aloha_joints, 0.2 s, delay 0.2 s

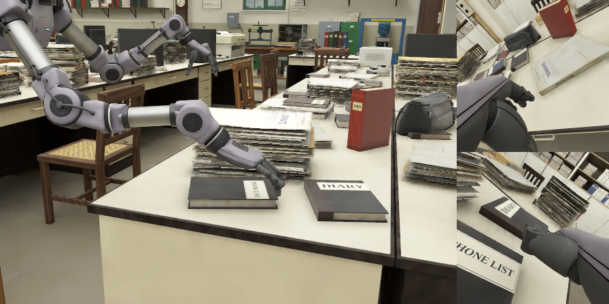R joints 29 21 64 19 -47 4, 654 -470 54, 18 2 -98, 96 -21 17, 2, tips 54 89 72, 26 105 124, 5 106 125, -16 106 122, -44 119 89. L joints 32 28 98 27 -92 4, 592 424 238, 0 0 -100, -100 0 0, 96, tips 15 12 123, 26 -105 124, 5 -106 125, -16 -106 122, -40 -102 103. Torso joints 438. Camera 468 -1444 431, 12 95 -28, 99 -12 2
[0.558, 0.482, 1.706, 0.480, -1.603, 0.062, 1.00, 0.015, 0.012, 0.123, 0.026, -0.105, 0.124, 0.005, -0.106, 0.125, -0.016, -0.106, 0.122, -0.040, -0.102, 0.103, 0.500, 0.366, 1.122, 0.325, -0.827, 0.066, 0.02, 0.054, 0.089, 0.072, 0.026, 0.105, 0.124, 0.005, 0.106, 0.125, -0.016, 0.106, 0.122, -0.044, 0.119, 0.089, 0.438]

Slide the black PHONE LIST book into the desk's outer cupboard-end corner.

[0.558, 0.483, 1.707, 0.481, -1.603, 0.063, 1.00, 0.015, 0.012, 0.123, 0.026, -0.105, 0.124, 0.005, -0.106, 0.125, -0.016, -0.106, 0.122, -0.040, -0.102, 0.103, 0.546, 0.257, 1.013, 0.215, -0.747, 0.073, 0.03, 0.053, 0.088, 0.072, 0.026, 0.105, 0.124, 0.005, 0.106, 0.125, -0.016, 0.106, 0.122, -0.044, 0.118, 0.090, 0.438]
